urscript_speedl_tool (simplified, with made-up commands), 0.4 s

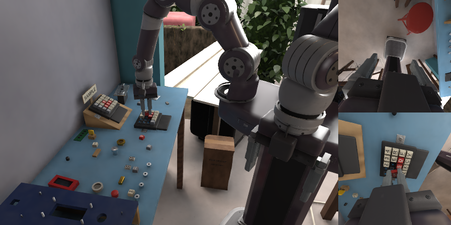R -102 522 848, 0 100 -1, 99 0 17, 17. L 199 335 305, 0 100 0, -72 0 69, 94. Base. Camera 585, -1 53 85, 100 1 0

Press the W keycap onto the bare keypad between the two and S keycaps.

right: speedl(in_tool([0.033, -0.004, 0.021, 0.01, 0.00, 0.75]), a=5)
right: rq_move(221)
left: speedl(in_tool([0.000, 0.000, 0.000, 0.00, 0.00, 0.00]), a=5)
left: rq_move(0)
set_base([0.000, 0.000, 0.000])
